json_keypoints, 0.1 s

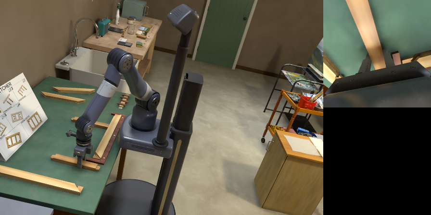R 303 350 16, 0 0 -100, -5 -100 0, 35. Base. Camera -11 1493 1002, -1 -89 -46, -98 -9 20
{"arm": {"points": [302.5, 349.6, 136.2, 304.0, 377.5, 16.2, 301.3, 322.2, 16.1]}, "base": [0.0, 0.0, 0.000]}

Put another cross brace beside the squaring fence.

{"arm": {"points": [302.6, 349.8, 136.4, 303.9, 372.7, 16.4, 301.7, 327.1, 16.4]}, "base": [0.2, 0.1, 0.000]}
